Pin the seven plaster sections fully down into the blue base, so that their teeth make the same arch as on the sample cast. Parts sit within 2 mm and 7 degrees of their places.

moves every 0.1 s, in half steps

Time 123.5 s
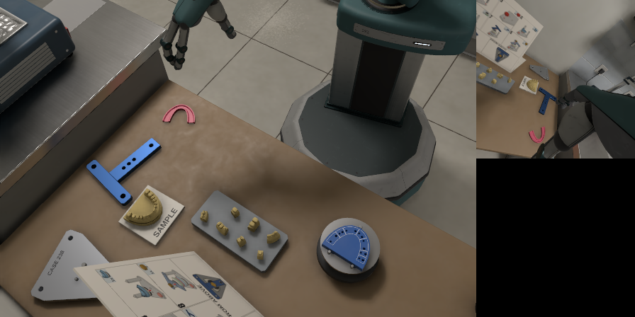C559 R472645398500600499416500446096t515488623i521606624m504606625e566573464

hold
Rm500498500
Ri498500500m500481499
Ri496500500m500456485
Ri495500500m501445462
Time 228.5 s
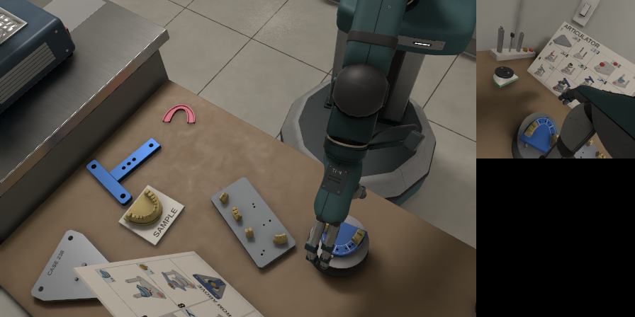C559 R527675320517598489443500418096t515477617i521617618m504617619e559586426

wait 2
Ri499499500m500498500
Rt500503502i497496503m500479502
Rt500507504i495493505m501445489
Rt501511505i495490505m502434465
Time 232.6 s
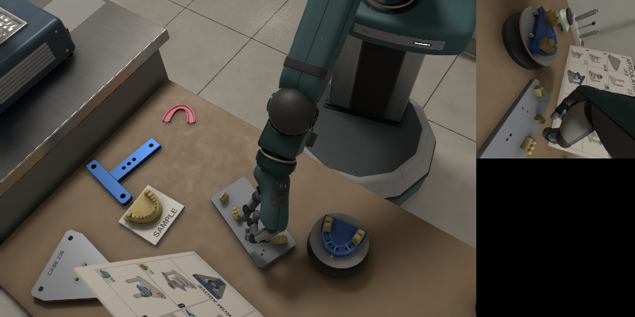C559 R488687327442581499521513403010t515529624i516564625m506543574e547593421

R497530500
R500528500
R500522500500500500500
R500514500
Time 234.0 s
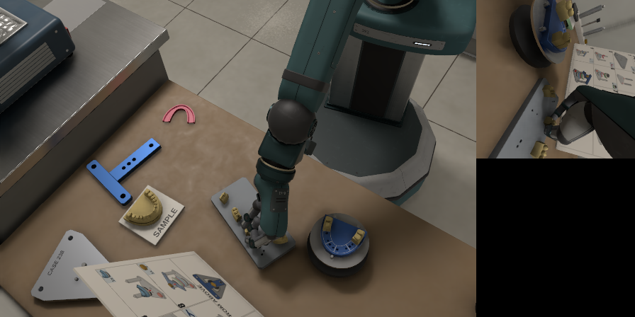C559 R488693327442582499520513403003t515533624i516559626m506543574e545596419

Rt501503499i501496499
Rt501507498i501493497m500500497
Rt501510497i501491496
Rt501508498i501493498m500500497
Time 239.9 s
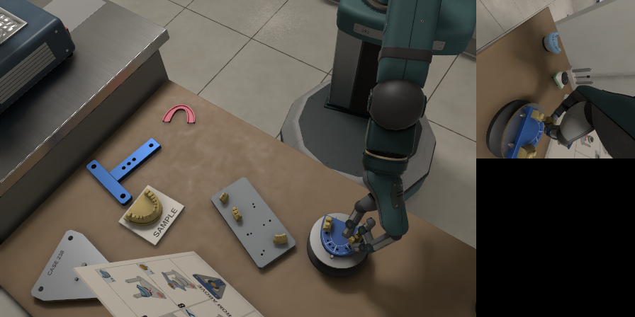C559 R532677316444581482547513412002t516534624i516559626m506544567e564586424

R500474500
R500484500
hold
hold
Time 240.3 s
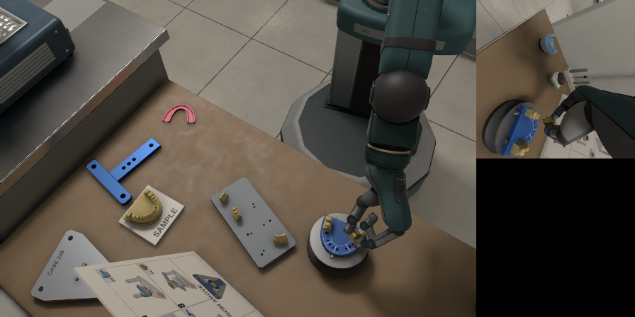C559 R532673315444581482547513412002t516534624i516559626m506544567e564585425

hold
hold
R500500500498498501500
R500502500497498502500
hold
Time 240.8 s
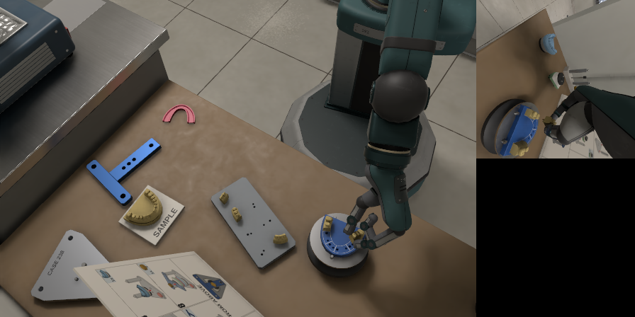C559 R532673315444580481547512413002t516534624i516559626m506544567e564585426

R500500500
hold
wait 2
R499510498
R499518498
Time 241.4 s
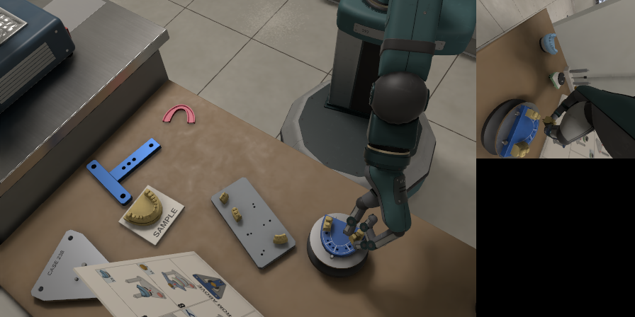C559 R532675315444580481547512413002t516534624i516559626m506544567e564586425

R498522501
R498520501
R500516500
R500510500
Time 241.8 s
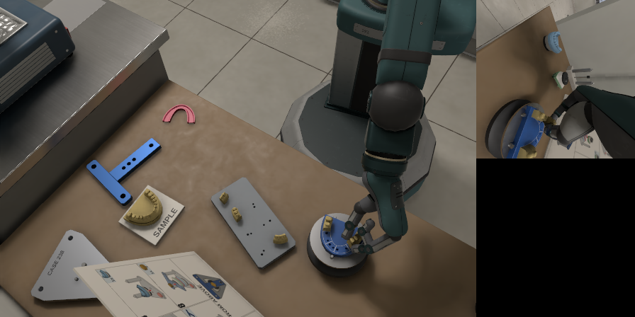C559 R532679315444580481547512413002t516534624i516559626m506544567e563587423

R501506502
hold
R503502500
R503502500
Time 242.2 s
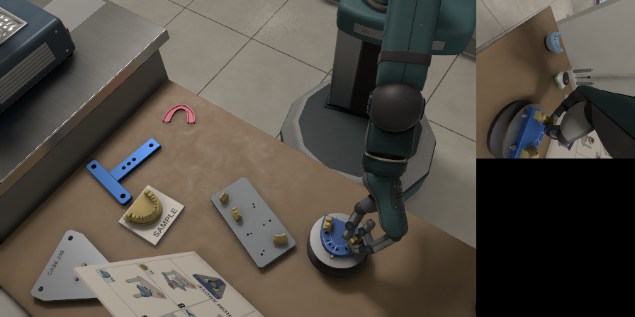C559 R532679315444580480547512413002t516534624i516559626m506544567e563587423

R500504500
R500506500
R500504500
R500504500
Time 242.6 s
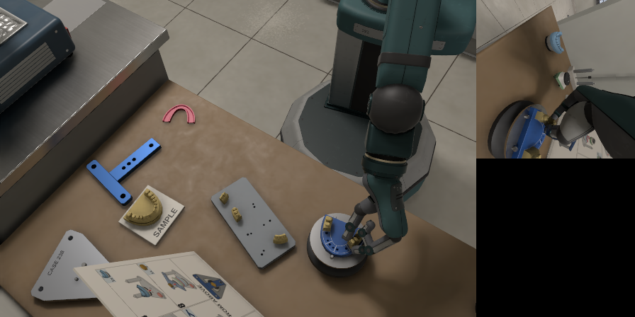C559 R532680315444580480547512413002t516534624i516559626m506544567e563587423

hold
hold
hold
hold
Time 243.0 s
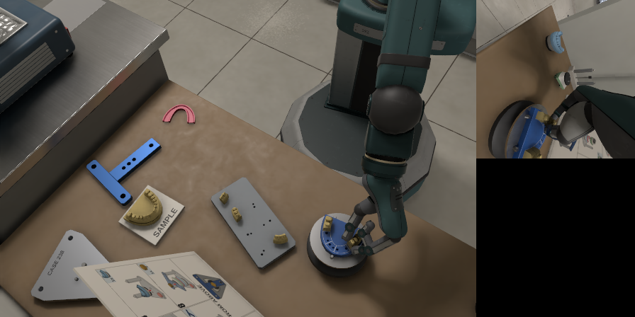C559 R532681315444580481547512413002t515534624i516559625m506544567e563587423

hold
R498494501
R498490501
R498480501
R500474500
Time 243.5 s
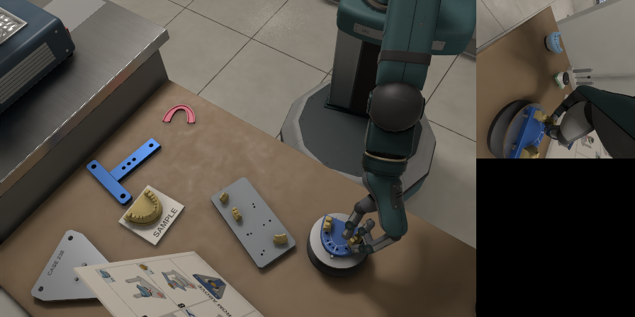C559 R532678316444580480547512413002t516534624i516559626m506544567e563587424

R500470500
R500472500
Rt500503500i501495499
R498496501
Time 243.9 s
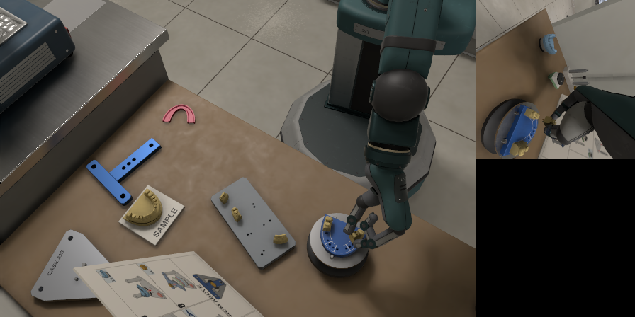C559 R532673316444580480547512413002t515534624i516559626m506544567e564585426

R500500500
Rt500505499
hold
hold
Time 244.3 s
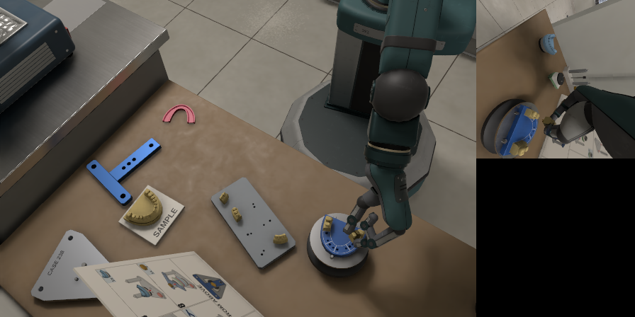C559 R532673316444580480547512413002t515534624i516558626m506544567e564585426

R499500498
R498500497500502497500
hold
hold
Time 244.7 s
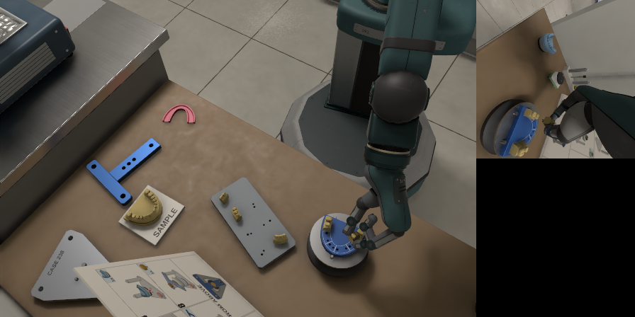C559 R532673315444581481546512412002t515534624i516558626m506544567e564585425

hold
R500500500
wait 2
R500508500
R500518500499502498500
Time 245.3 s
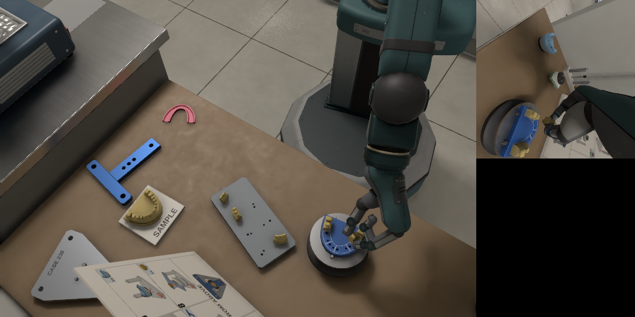C559 R532674315444581481546512412002t515534624i516558626m506544567e564586425

R500524500
R500522500
R500516500
R501510502
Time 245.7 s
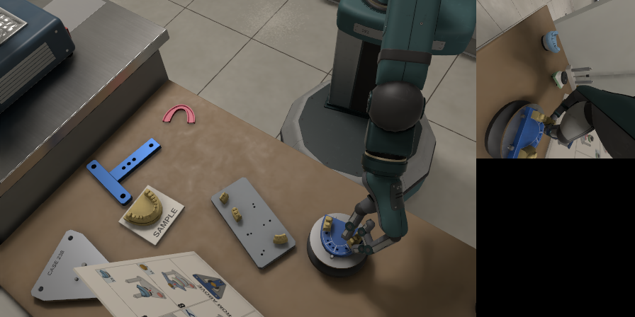C559 R532679315445581481546511412002t515534624i516558626m506544567e563587423

R501506502
R501502502
R501502502
R501502502
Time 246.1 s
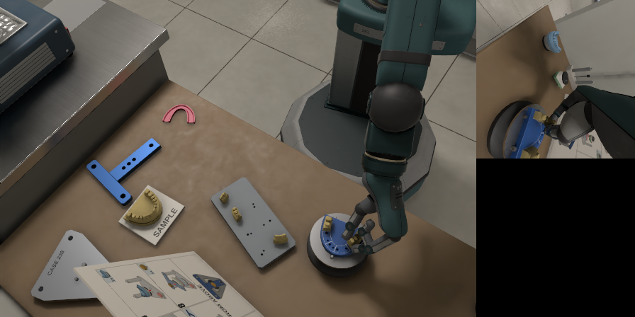C559 R532679315445581481546511412002t515534624i516558626m506544567e563587423

R500504500
R500504500
R500504500
R500504500
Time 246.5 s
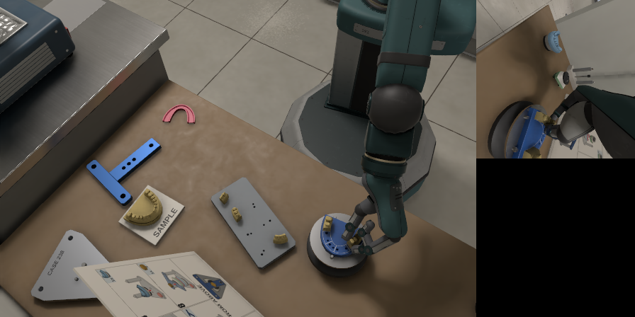C559 R532680315445581481546511412002t515534624i516558626m506544567e563587423

hold
hold
R500500500
hold
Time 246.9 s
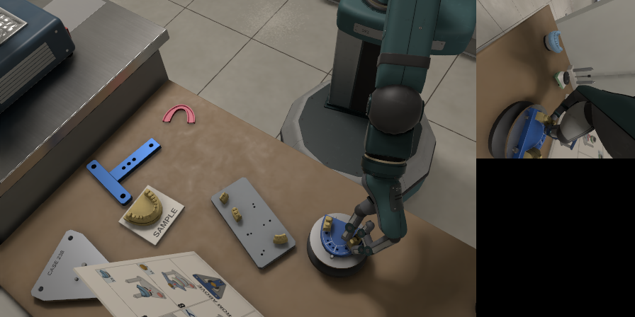C559 R532681315445581481546511412002t515534624i516558626m506544567e563587423

hold
R500504500
R500508500
R500508500t501505499
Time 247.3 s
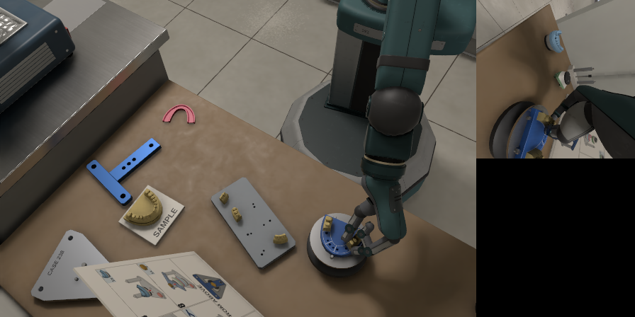C559 R532682315445581481546511412002t515534624i516558626m506544567e563588422

R500504500
hold
hold
Rt501503499i500498499
Rt500501500i500501500
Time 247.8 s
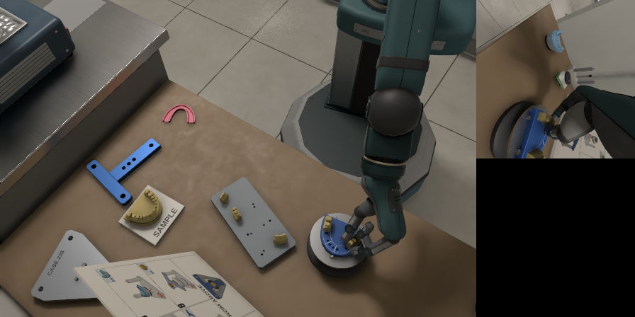C559 R532682315445581481546511412003t515534625i516559626m506544567e563588422

Rt500498500i500502500
Rt500496500i500504500
Rt500493500i499507500m500500502
Rt500495500i499505500
Rt500498500m500501503
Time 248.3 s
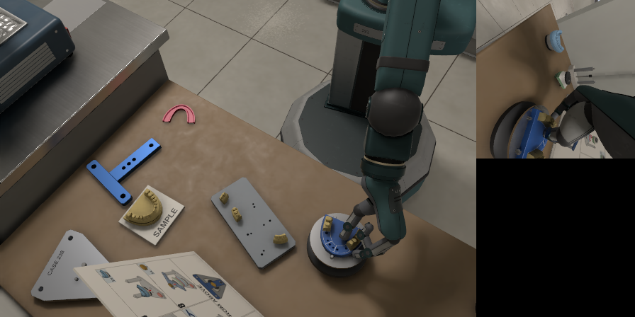C559 R532682315445581481546511412012t515528625i516565626m506544569e563588422

R500500500m500500502
Rm500500502
Rm500500502
Rm500500502
Rm500500502
Rm500500502
R500494500
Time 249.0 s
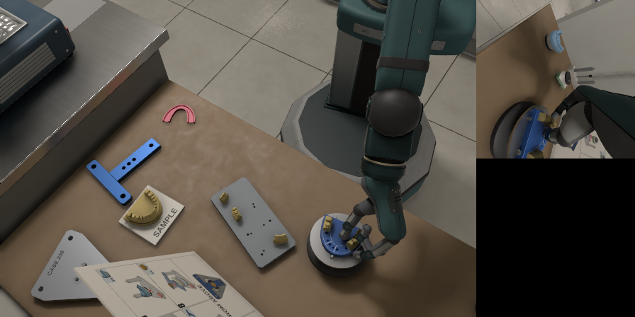C559 R532682315445581481546511412012t515528625i515565626m507544573e563588422

R500482500
R500470500499502498500
R498462501499506496500
R497470502497512490500
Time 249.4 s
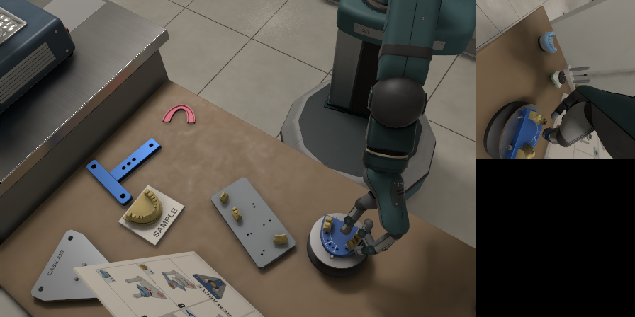C559 R532676315446582482543509410012t515528625i515565626m507544574e564586424

R497484502496520483500
R496494501495524479500
R494498502495528476500
R494500502494528475500
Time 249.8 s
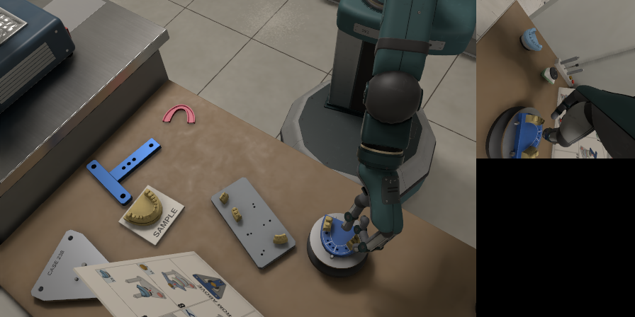C559 R532675316456589488529501404012t515528625i515565626m507544574e563586425

R494500502493528476500
R494500502493528476500
R495498503493528476500
R495498503493528476500
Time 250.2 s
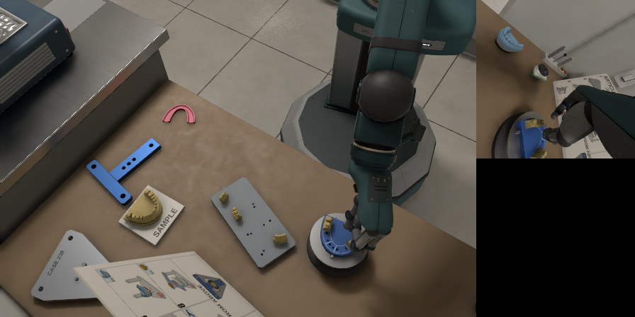C559 R531675317470595491508493401012t515528625i515565626m507544574e562586426

R494500502493528476500
R492500503493528476500
R493500505493528476500
R495500503493528476500
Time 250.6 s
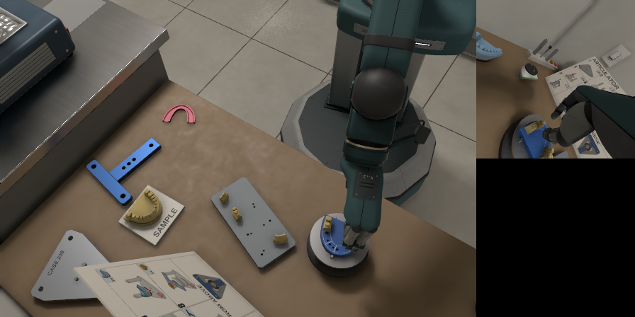C559 R531675317488599490482488402012t515528625i515565626m507544574e561585426

R494500502491528477500
R492500503491528477500
R493498505493528476500
R493500505493528476500
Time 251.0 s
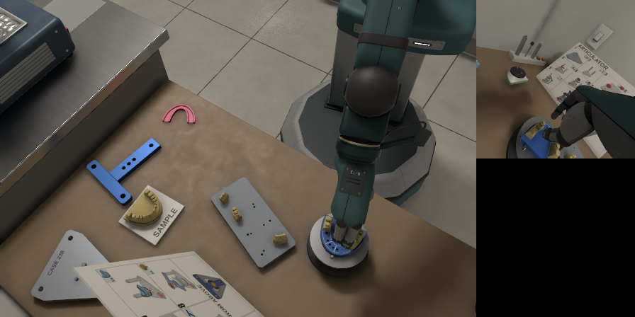C559 R530675318503599485460488409012t515528625i515565626m507544574e561585427

R492500503491528477500
R492500503491528477500
R493500505493526476500
R493500505493526476500
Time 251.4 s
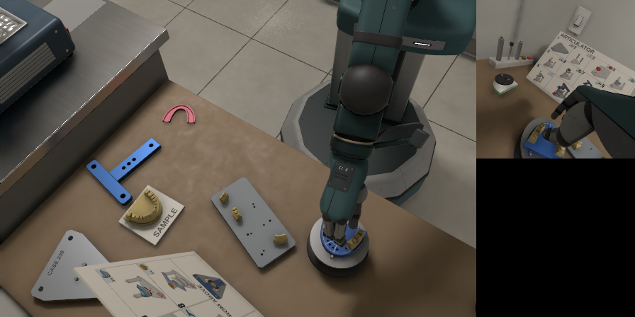C559 R529675318516596477440491420012t515528625i515565626m507544574e560585428

R493500505491528477500
R495500503491526477500
R495500503493524480500
R495500503494518485500
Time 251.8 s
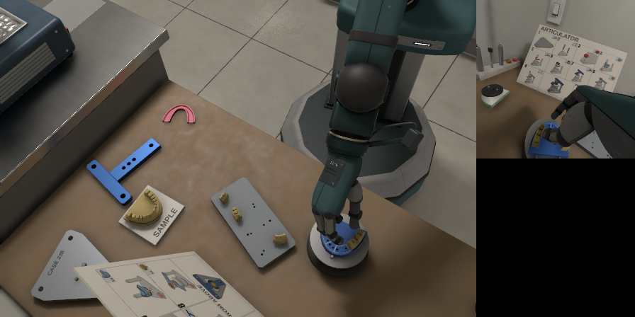C559 R529675318526591468425498433012t515528625i515565626m507544574e560584429

R497500502495512489500
R498500501498508494500
hold
hold
R500500500500500500500
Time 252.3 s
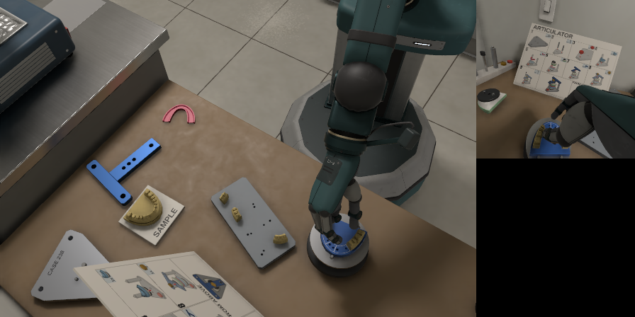C559 R528674318528589465422500437012t515528625i515565626m507544574e560584429

Rt500493501i499510500m499501505
Rt498472501i499530498m498512524
Rt499453494i500551489m497546540
Rt501447483i503548485m497576530
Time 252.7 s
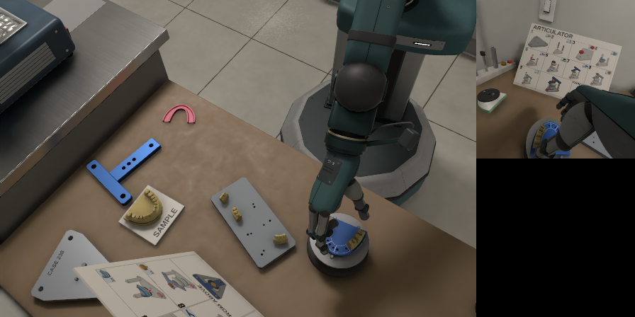C559 R528675318528589465422500437058t513503626i514595624m504556600e560584429

Rt501463482i504534484m498574508
Rt500480487i506517489m501545493
Rt501493493
hold
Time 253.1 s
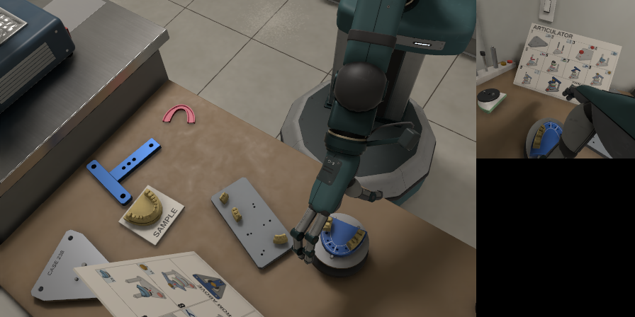C559 R528675318528589465422500437096t515465608i521629607m504629609e560584429

R500502500t501502502i501494505m501494505
R498510501t500512509i500488510m500488510
R498524501
R498544501t500504504i500500499m500501500
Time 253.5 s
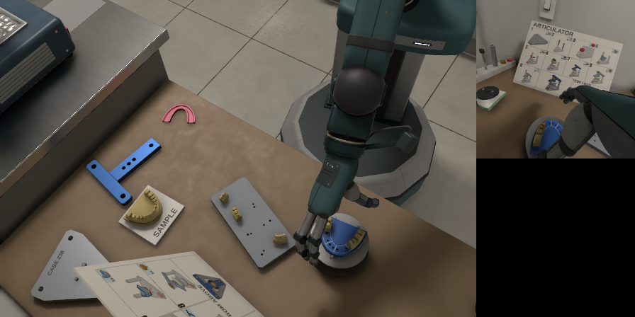C559 R528678319528589465422500437096t515474615i521619616m504619618e559585428

R498558501t500502501i500499499m500501498
R500556500t500498498i500498502m500498501
R500546500t500500499i500498502
R500532500t500501501i500498502
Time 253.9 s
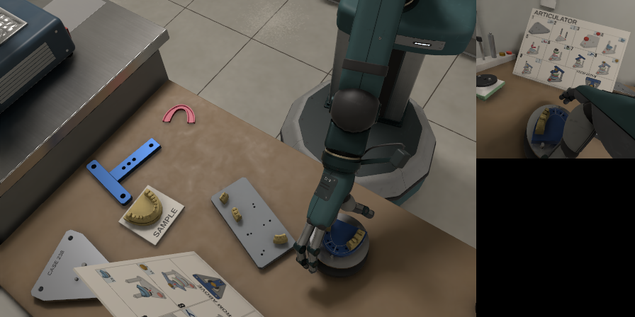C559 R528689319528589465422500437096t515474615i521619616m504618618e558588423

R500520503i500499500m500501500
R498508501t500503501i500497501m500499500
Rt500501501i500499502m500499501
R500500500t500501500i500501499m500499500
Rt500504502i500499501m500498501
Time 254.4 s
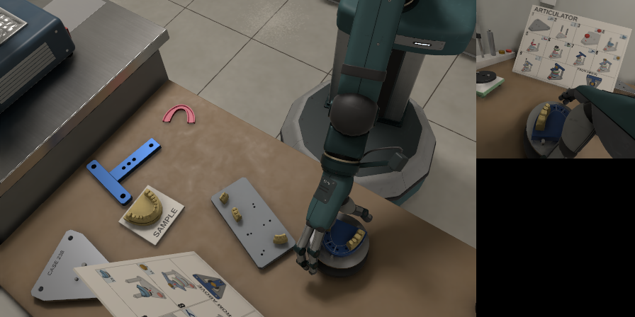C559 R528691319528589465422500437096t515476616i521617617m504618618e557589422

Rt500503502i500495503m500495503
Rt500503502i500497502m500496503
Rt500502502i500496503m500496503
Ri500496503m500496503
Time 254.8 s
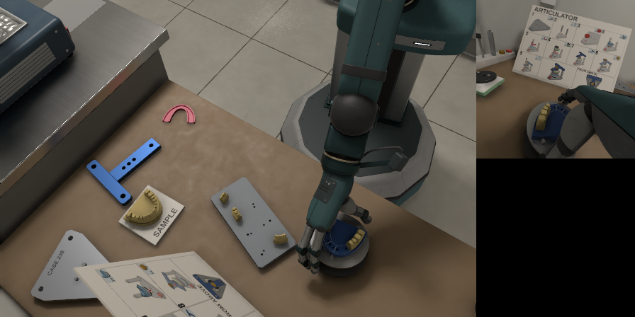C559 R528691319528589465422500437096t515480618i521614619m504614621e557589422

Rt500502501m500496503
Rt500502501i500494504m500495503
Rt500505503i500493503m500494502
Ri500493503m500494501
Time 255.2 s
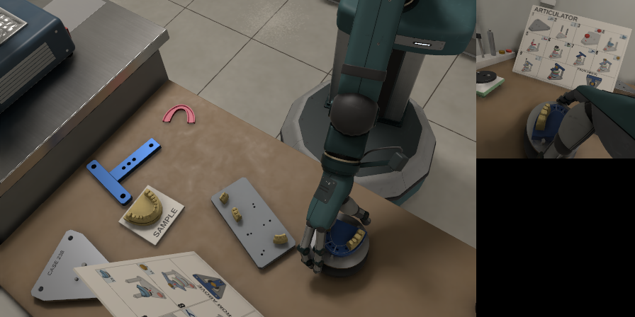C559 R528691319528589465422500437096t515482620i521609623m504608625e557589422

Rt500506503i500494502m500495501
Rt500507502i500501500m500495500
Rt500502501m500495500
R500502500m500496500
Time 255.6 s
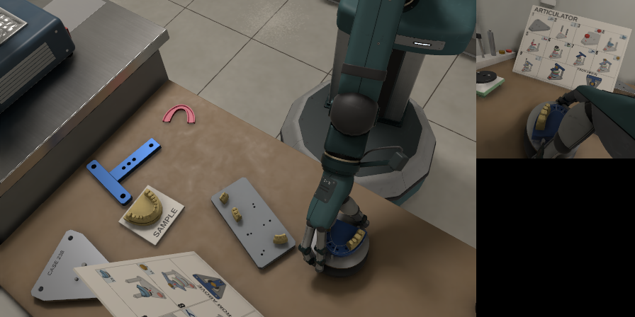C559 R528691319528589465422500437096t515487623i521606624m504601625e557589422

Rm500495500
Rm500495500
Rm500495500
Rm500495500
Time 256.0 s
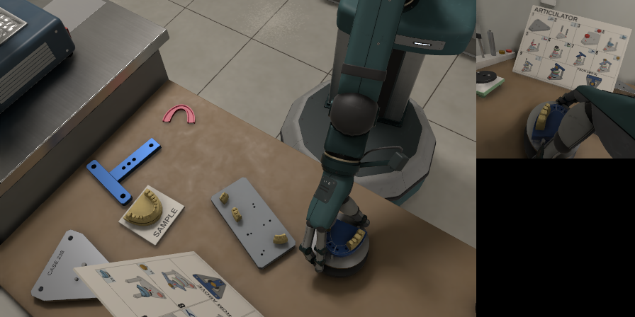C559 R528691319528589465422500437096t515486622i521606624m504595625e557589422

Rm500495500
Rt500502501i500499500m499500500
Rt500515504i500491503m500497500
Rt501529505i499483504m500493499
Rt501540505i499477504m501488499
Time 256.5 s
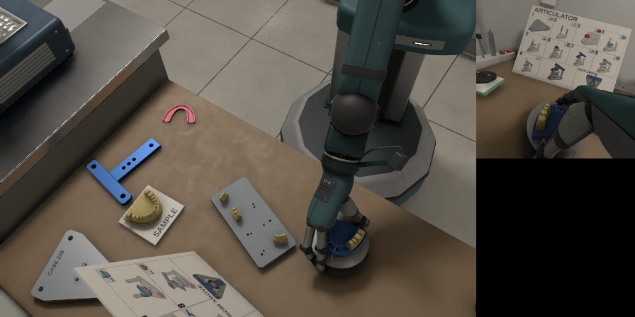C559 R528691319528589465422500437096t515487623i522603625m504592625e557589422

R502502503
R505502507i499478504
R511502512t501534503m501488500
R517502517t501532503i498476504
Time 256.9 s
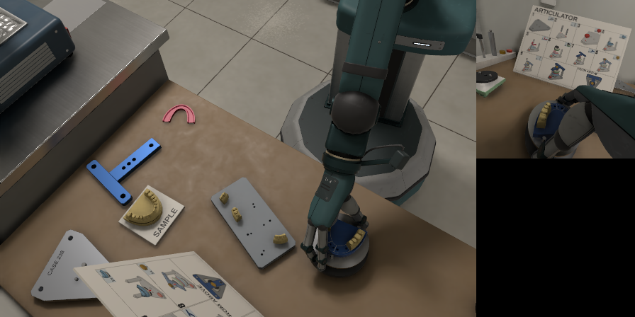C559 R529691319529589465422500437092t515493624i522605624m503594625e558588423

R516502518500498500500i498473505m501484500
R512502516
R505502507500500500500
R500502503
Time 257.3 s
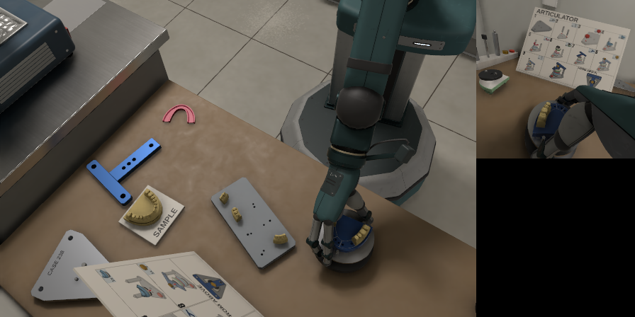C559 R531691322529589465423500437091t516494625i523606624m503594625e559587424

R501502502502496503500
R503502500507490507500
R504502499513484511500
R506502498516478516500t498530502i497473504m502486499
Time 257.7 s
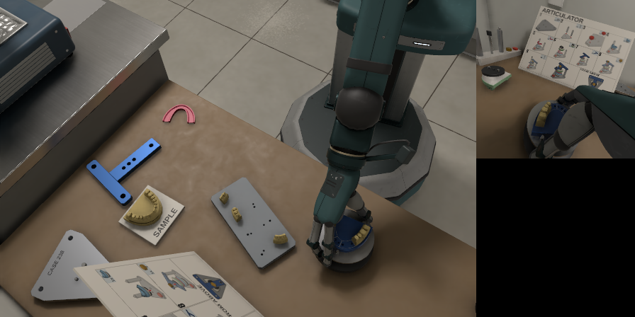C559 R531691322527592471426500432091t518493625i521605624m502593625e558588423

R508502497517474517500
R510504497516472518500t494530502m503487499
R509504499514470520500
R509502499513472518500t491531502i500476504m504488499
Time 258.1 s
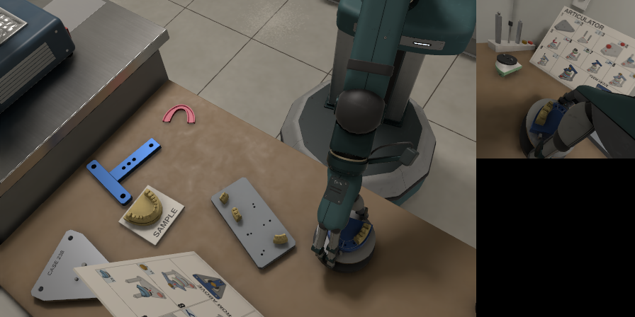C559 R531691322521596483438500422090t520492624i520603625m502591625e558588422

R509502499510476515500
R507504500505482511500t490531502
hold
R506504501501494504500
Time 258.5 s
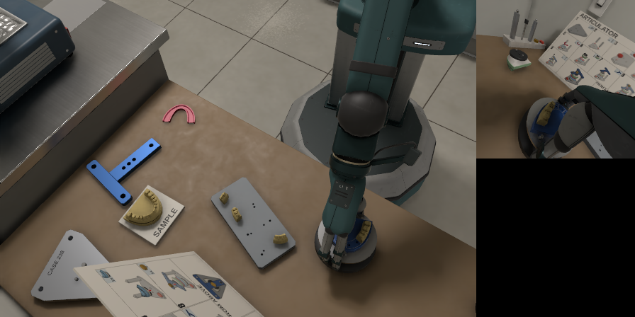C559 R531691322514599492448500414090t515492624i521603625m503592626e559589422

R503502500
hold
hold
hold
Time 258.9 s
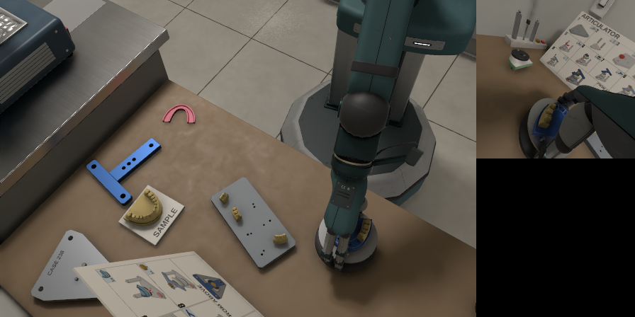C559 R532691322514599492449501414091t511492624i521603625m503592626e559589422

Rt500530503
R497504502
R497504502500498503500t502530503
R497504502502492506500
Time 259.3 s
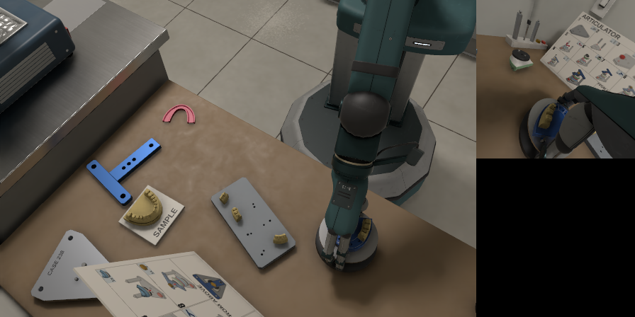C559 R532691322514599493449501414091t510492624i522603625m503592626e559589422

R497504502503486510500t504531504
R497504502504478517500
R497504502508470521500
R497504502507466524500
